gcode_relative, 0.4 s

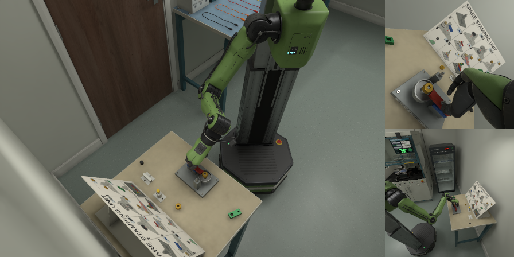R 496 -438 83, -16 -22 -96, 78 -63 2, 13, tips 18 27 124, 18 66 125, 6 45 64, -10 42 58. Camera 1076 -431 1075, -61 -1 -79, 1 100 -2

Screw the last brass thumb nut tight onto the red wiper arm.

G91 G1 X45.5 Y-19.7 Z28.5 A-4.1 B3.8 C11.0 S21.5
M100 (thumb) -0.5 -1.5 0.0
M100 (index) -0.6 1.4 0.0
M100 (middle) 0.0 -0.4 6.3
M100 (ring) 0.0 -0.9 5.1
